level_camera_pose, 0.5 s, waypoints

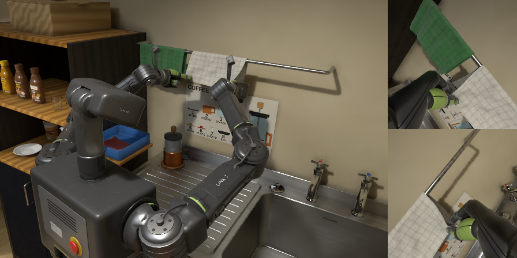R 164 356 1262, -23 19 95, 96 18 20, 0, tips 14 42 125, 22 51 126, 6 45 63, -10 43 56, -22 42 51. L -8 357 1359, 95 19 26, 30 -18 -94, 0, tips 15 -41 126, 19 -53 126, 7 -45 63, -10 -43 56, -22 -42 51. Base. Camera 832, 2 40 92, 100 -4 0
R541589566477519595596518520000t500500500i500500500m500500500r500500500l500500500 L498589590595519526530482406000t500500500i500500500m500500500r500500500l500500500 B500500500

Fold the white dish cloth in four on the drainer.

R536582555476523594596520520000t503516494i498485494m500500501l501499500 L492581579594522525530479407000t501478492i501520491l501501500
